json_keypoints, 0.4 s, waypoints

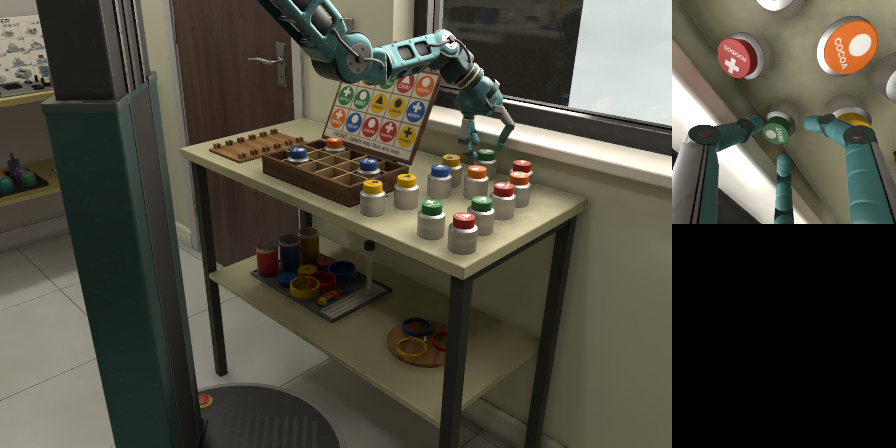R 580 329 74, 20 17 -97, -94 32 -13, 55, tips 0 -36 152, 31 18 152, -31 18 152. Base. Camera 233 -998 498, 1 91 -42, 100 -2 -1
{"arm": {"points": [556.4, 308.5, 189.8, 615.2, 316.7, 79.0, 544.6, 341.1, 68.9], "thumb": [0.0, -36.2, 152.2], "index": [30.9, 17.8, 152.2], "middle": [-31.3, 18.1, 152.2]}, "base": [0.0, 0.0, 0.000]}

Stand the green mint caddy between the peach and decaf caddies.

{"arm": {"points": [559.6, 308.4, 166.2, 617.8, 317.5, 55.1, 547.4, 341.9, 45.6], "thumb": [0.0, -36.3, 152.2], "index": [31.1, 17.6, 152.2], "middle": [-31.5, 17.9, 152.1]}}
